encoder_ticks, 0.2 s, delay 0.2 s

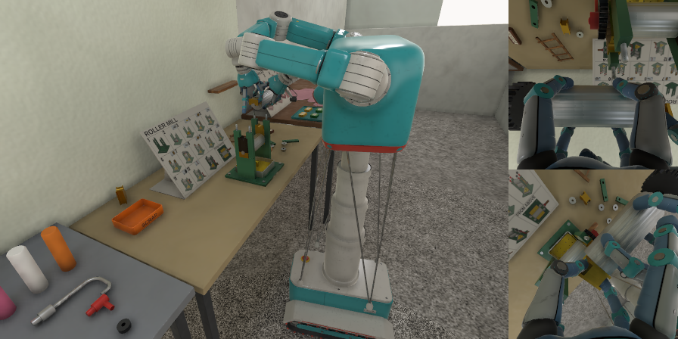R joints 108 28 -90 86 -65 96 87, 409 -70 317, -14 -29 -95, -97 21 8, 26, tips 0 -19 124, 96 0 108, 0 21 124, -92 0 112. L joints 107 3 -84 99 -128 88 -114, 390 -147 299, 72 -16 -68, -32 79 -52, 73, tips 0 44 123, 45 0 123, 0 -42 123, -43 0 123. Torso joints 489. Base. Camera 98 994 619, 26 -83 -49, -96 -26 -6
3276,2368,1026,3025,1304,3146,3038,26,0,-19,124,96,0,108,0,21,124,-92,0,112,3260,2087,1089,3177,596,3046,747,73,0,44,123,45,0,123,0,-42,123,-43,0,123,489,0,0,2048

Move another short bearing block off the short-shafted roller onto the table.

3276,2368,1026,3027,1304,3145,3039,9,0,-6,117,88,0,115,0,3,115,-87,0,116,3261,2089,1093,3182,597,3050,748,58,1,22,118,9,1,111,10,-10,112,-18,1,116,489,0,0,2048
